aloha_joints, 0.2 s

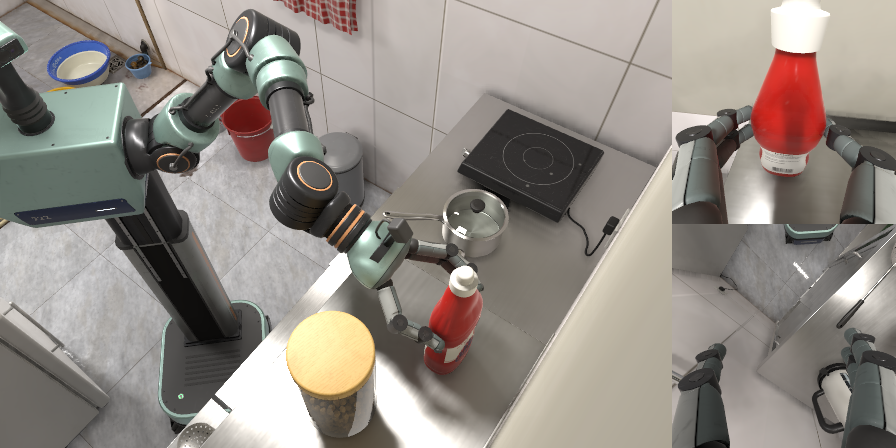R joints 57 0 59 0 -116 -90, 658 -236 1213, 0 0 -100, 0 100 0, 126, tips 0 -75 146, 12 74 147, -12 74 147. L joints -6 137 84 -102 49 -20, 584 663 1640, 60 70 -39, 76 -65 0, 71, tips 0 48 145, 12 -40 147, -12 -40 147. Torso joints 937. Camera 874 531 2272, -57 1 -82, 11 99 -7
[-0.098, 2.399, 1.463, -1.787, 0.854, -0.348, 0.56, 0.000, 0.048, 0.145, 0.012, -0.040, 0.147, -0.012, -0.040, 0.147, 1.001, 0.000, 1.023, -0.001, -2.023, -1.571, 1.00, 0.000, -0.075, 0.146, 0.012, 0.074, 0.147, -0.012, 0.074, 0.147, 0.937]

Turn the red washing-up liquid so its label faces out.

[0.022, 2.295, 1.520, -1.788, 0.809, -0.499, 0.45, 0.000, 0.027, 0.143, 0.012, -0.022, 0.144, -0.012, -0.023, 0.144, 0.997, 0.000, 1.032, 0.000, -2.027, -1.571, 1.00, 0.000, -0.075, 0.146, 0.012, 0.074, 0.147, -0.012, 0.074, 0.147, 0.937]
